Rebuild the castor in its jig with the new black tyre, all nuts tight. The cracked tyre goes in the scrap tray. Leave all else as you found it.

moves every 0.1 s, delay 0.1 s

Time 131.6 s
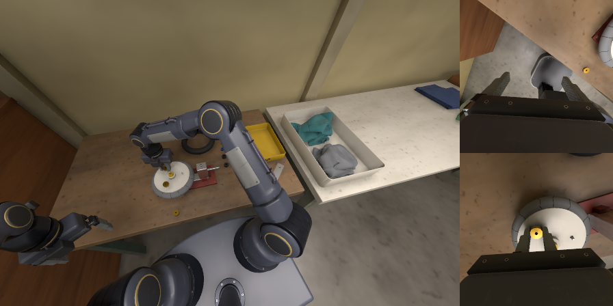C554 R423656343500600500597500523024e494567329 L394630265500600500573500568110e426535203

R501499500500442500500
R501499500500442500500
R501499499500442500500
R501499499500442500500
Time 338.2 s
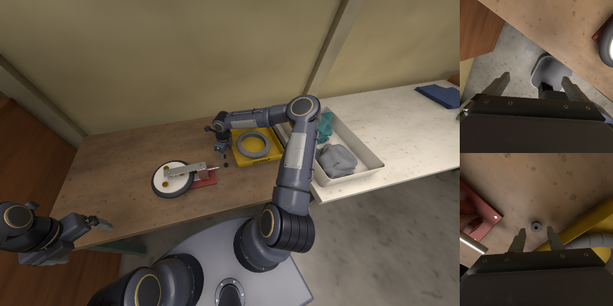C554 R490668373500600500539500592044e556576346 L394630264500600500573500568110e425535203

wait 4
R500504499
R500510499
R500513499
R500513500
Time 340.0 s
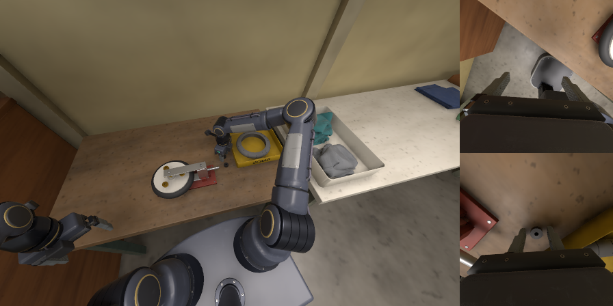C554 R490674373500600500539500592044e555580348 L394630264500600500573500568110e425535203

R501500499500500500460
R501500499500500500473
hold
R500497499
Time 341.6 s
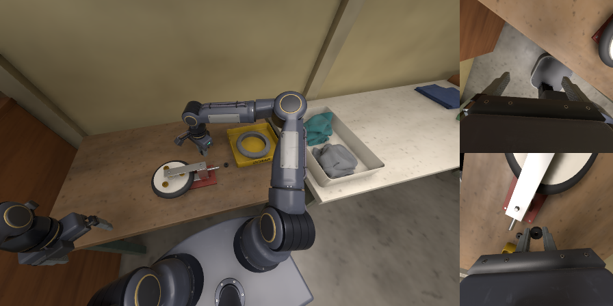C554 R463642355500600500414500550024e539575348 L394630264500600500573500568110e426534203

R466484476500446500500e468508503
R466485476500446500500e466508501
R466484477500446500500e465507499
R465485476500444500500e463508497
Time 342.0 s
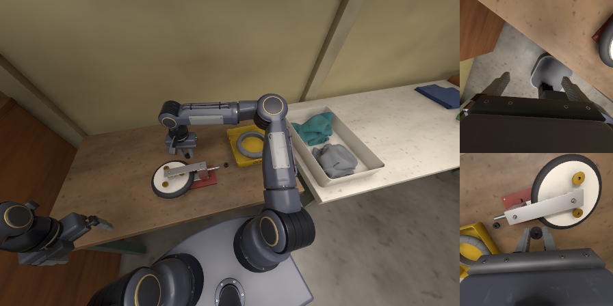C554 R448636346501600500404501473024e524578348 L394630264500600500573500568110e426535203

R466486476500446501500e464508495
R469491478500450501500
R475499482500459500500
R483507488500472500500
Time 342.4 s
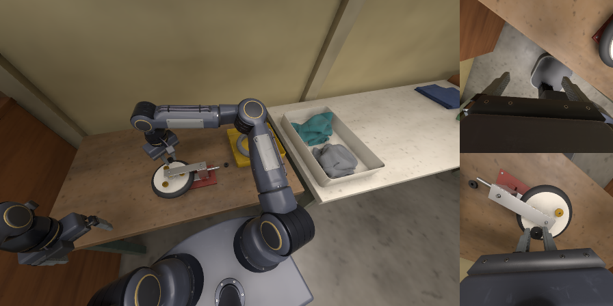C554 R434631336500600500448500415024e510581346 L394630264500600500573500568110e426535203

R493511494500487500500
R500510498
R502505500
hold
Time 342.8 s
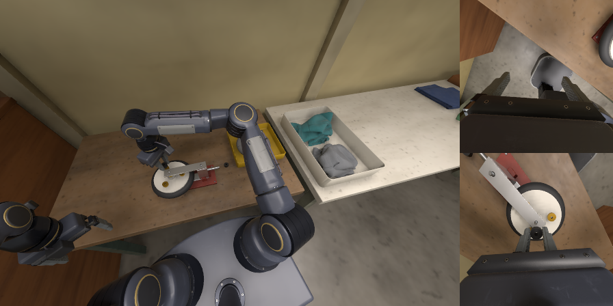C554 R431635334501600500465500406024e508583346 L394630264500600500573500568110e426535203

hold
hold
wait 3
R502505499500500501500
R502511499
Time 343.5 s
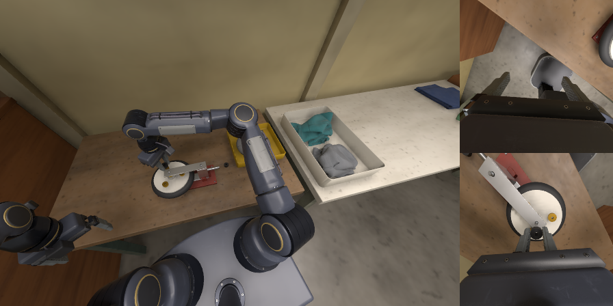C554 R431636334500600500464500407024e508583346 L394630264500600500573500568110e426535203

R502515500
R501515500e499512504
R501513499e499510503
R501510499
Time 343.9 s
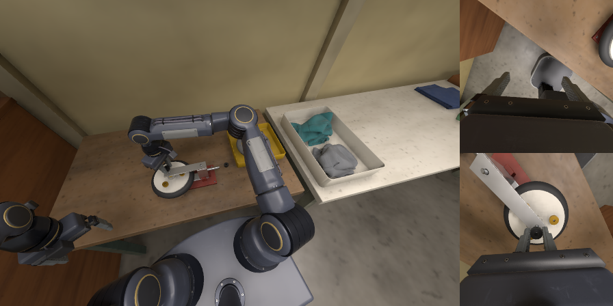C554 R431643334500600500464500407024e509587347 L394630264500600500573500568110e426535203

R501507499
R501507500
R501506500
R501504499
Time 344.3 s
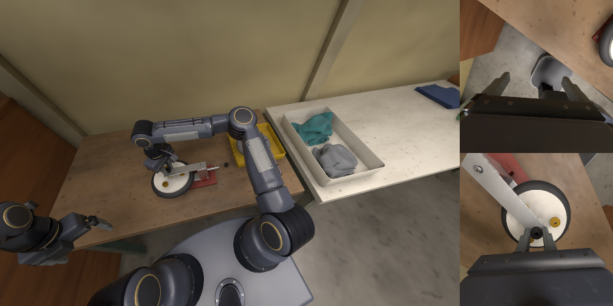C554 R431646334500600500464500407024e509588348 L394630264500600500573500568110e426535203

R501501499
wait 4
R501501499500501500500
R501501499500503500500
R501501499500508500500
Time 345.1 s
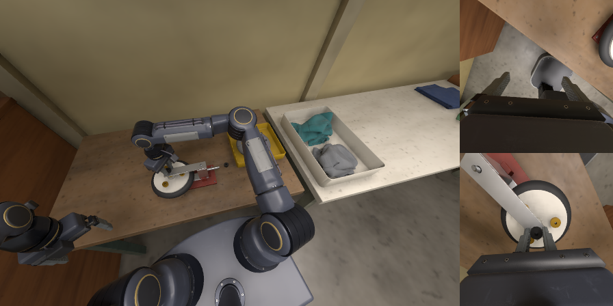C554 R431646334500600500463500407024e508588348 L394630265500600500573500568110e426535203

R501501499500516500500
R501501499500533500500e501499500
R501501499500549500500
R501501499500556500500
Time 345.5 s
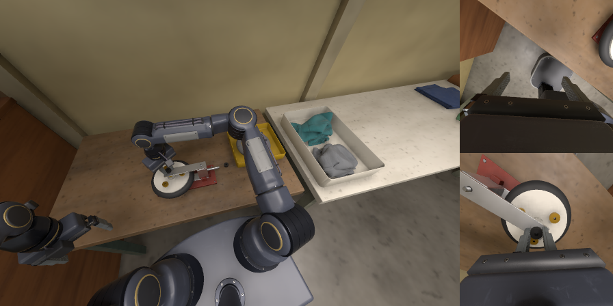C554 R431646334500600500433500425024e509587347 L394630265500600500573500568110e426535203

R501501500500557500500e500491497
R502501500500558500500
R502501500500559500500e501492497
R502501500500559500500
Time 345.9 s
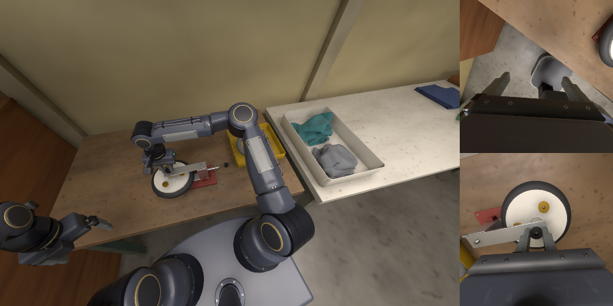C554 R431646334500600500400500508024e509582346 L394630265500600500573500568110e426535203

R502501500500559500500e500490496
R502501500500559500500
R502501500500558500500e500491496
R503501500500559500500
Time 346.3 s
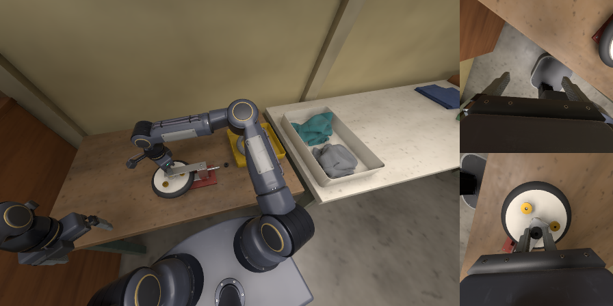C554 R431646334500600500440500580024e508578344 L394630265500600500573500568110e426535203

R503501499500558500500e500490495
R503501499500557500500
R503501499500559500500
R503501499500558500500e499490494
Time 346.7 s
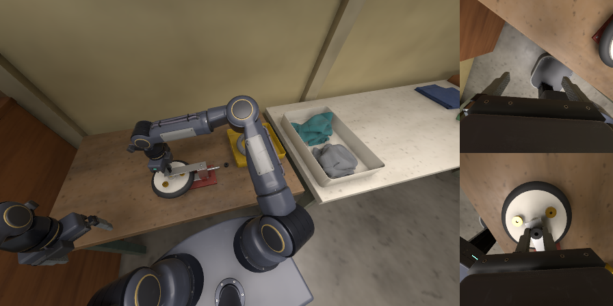C554 R431646334500600500519500598024e508572341 L394630264500600500573500568110e426535203

R503501499500559500500
R503501499499558500500
R503501498499558500500e498489492
R503501498500558500500
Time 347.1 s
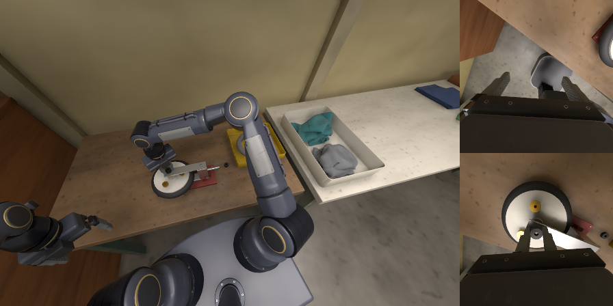C554 R431646335500600500586500551024e507568338 L394630264500600500573500568110e426535203

R503501498499557500500
R502501498499558500500e497489491
R502501498500558500500
R502501498500558500500e496490491
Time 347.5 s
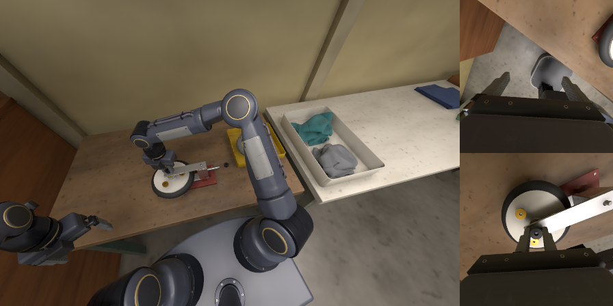C554 R431646335500600500596500471024e506563333 L394630264500600500573500568110e426535203

R502501498500555500500
R502501498500535500500
hold
hold
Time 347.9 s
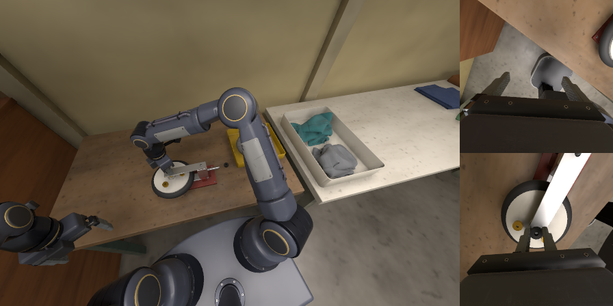C554 R431646335500600500569500427024e505560330 L394630264500600500573500568110e426535203

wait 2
R501501498500500500512
R501501498500498500500
R501501498500492500500
R501501498500483500500
R501501499500467500500
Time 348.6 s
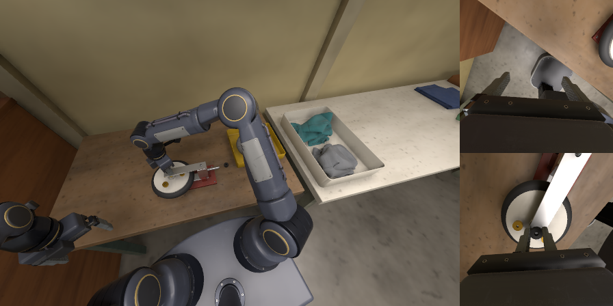C554 R431646335500600500572500430026e505560331 L394630264500600500573500568110e426535203

R501499500500452500500e505512512
R501499500500445500500
R501499500500443500500
R501499499500442500500e504513511
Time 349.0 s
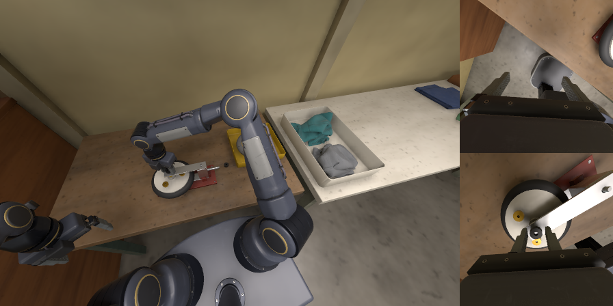C554 R431647334500600500599500485036e506564334 L394630264500600500573500568110e426535203

R501499499500442500500
R502500500500442500500
R501499500500442500500e503513509
R501500499500443500500
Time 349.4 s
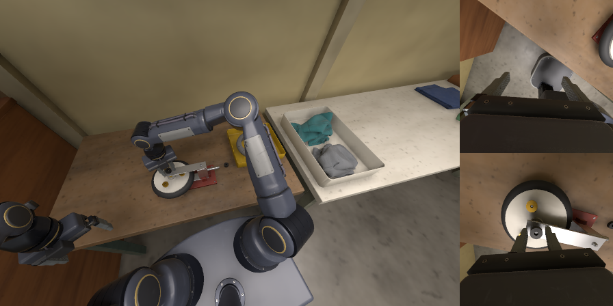C554 R431647334500600500577500564036e507569338 L394630264500600500573500568110e426535203

R501499500500443500500
R501499499500442500500e501513508
R501499499500443500500
R501500500500444500500
